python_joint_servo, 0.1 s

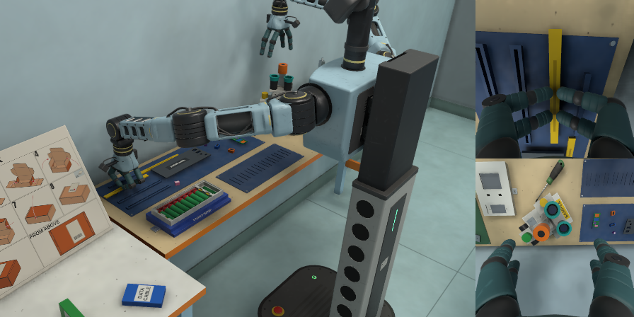R joints 123 45 -106 82 -68 101 126, 511 -256 317, 0 0 -100, 0 100 0, 112, tips 19 -66 131, 19 66 131, -19 66 131, -19 -66 131. L joints 79 51 -99 53 -85 71 5, 553 447 3, 0 0 -100, 100 4 0, 4, tips 18 10 110, 19 -10 110, -19 -10 109, -19 10 109. Torso joints 635. Base. Camera -563 1216 901, 56 -66 -51, -75 -66 3
right.servo_j([2.145, 0.784, -1.843, 1.434, -1.192, 1.764, 2.202])
right.gripper.move(0.112)
right.move_thumb(0.019, -0.066, 0.131)
right.move_index(0.019, 0.066, 0.131)
right.move_middle(-0.019, 0.066, 0.131)
right.move_ring(-0.019, -0.066, 0.131)
left.servo_j([1.379, 0.885, -1.734, 0.930, -1.483, 1.245, 0.080])
left.gripper.move(0.004)
left.move_thumb(0.018, 0.010, 0.110)
left.move_index(0.019, -0.010, 0.110)
left.move_middle(-0.019, -0.010, 0.109)
left.move_ring(-0.019, 0.010, 0.109)
torso.move(0.635)
base.move(0.000, 0.000, 0.000)

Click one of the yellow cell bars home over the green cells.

right.servo_j([2.145, 0.782, -1.843, 1.431, -1.192, 1.765, 2.201])
left.servo_j([1.376, 0.882, -1.733, 0.924, -1.481, 1.244, 0.076])
left.gripper.move(0.000)
left.move_thumb(0.018, 0.004, 0.105)
left.move_index(0.019, -0.002, 0.103)
left.move_middle(-0.019, -0.002, 0.104)
left.move_ring(-0.019, 0.002, 0.103)
